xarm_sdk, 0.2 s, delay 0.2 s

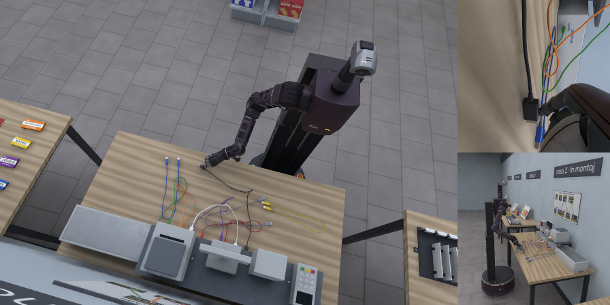R 207 -477 821, -24 -70 -67, 92 -40 8, 60, tips 13 -10 103, 11 88 104, 5 37 62, -8 34 55, -18 33 50. Base. Camera 792 -308 2210, -43 -4 -90, -22 97 6
arm.set_servo_cartesian([207.3, -476.9, 821.4, 173.2, 47.6, 61.6])
arm.set_gripper_position(633)
arm.move_thumb(12.7, -10.3, 103.3)
arm.move_index(10.6, 87.7, 104.0)
arm.move_middle(5.5, 36.9, 62.4)
arm.move_ring(-8.5, 34.1, 55.0)
arm.move_little(-18.0, 32.8, 50.3)
base.move(0.0, 0.0, 0.0)

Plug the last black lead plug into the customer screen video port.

arm.set_servo_cartesian([207.8, -477.2, 822.6, 173.7, 47.6, 62.0])
arm.set_gripper_position(642)
arm.move_thumb(12.7, -10.4, 103.6)
arm.move_index(13.8, 91.6, 102.7)
arm.move_middle(5.5, 37.1, 61.9)
arm.move_ring(-8.5, 34.0, 55.1)
arm.move_little(-17.8, 32.8, 50.4)
base.move(0.1, -0.1, 0.0)
